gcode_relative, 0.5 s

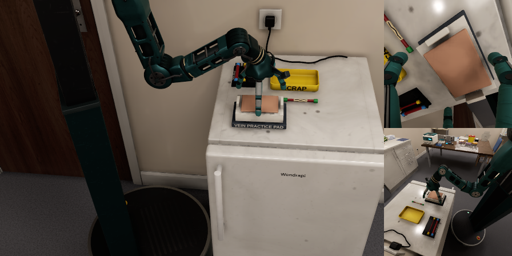R 441 -120 82, 6 7 -100, -100 -3 -6, 148, tips 0 -85 152, 73 42 152, -73 42 153. Base. Camera -78 -1205 987, 19 73 -66, 95 -31 -7

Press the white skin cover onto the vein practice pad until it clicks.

G91 G1 X-0.5 Y-1.1 Z13.8
